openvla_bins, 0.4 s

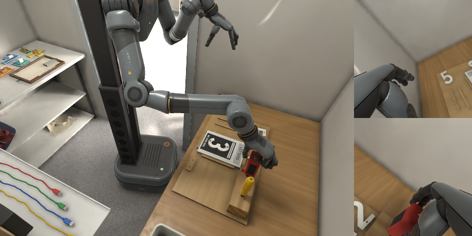R 289 150 788, -2 70 72, 91 32 -28, 62, tips 17 8 124, 27 86 125, 6 87 124, -13 40 66. L 197 -329 970, -1 71 71, -99 -9 8, 96, tips 17 13 122, 29 -106 123, 6 -107 125, -18 -107 121. Base. Camera 875, 1 -71 -71

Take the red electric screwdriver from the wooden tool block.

128 138 138 128 128 128 144 128 130 128 128 126 128 128 125 128 128 128 127 128 128 128 128 128 128 255 128 128 128 128 128 128 128 128 128 128 128 128 128 128 128
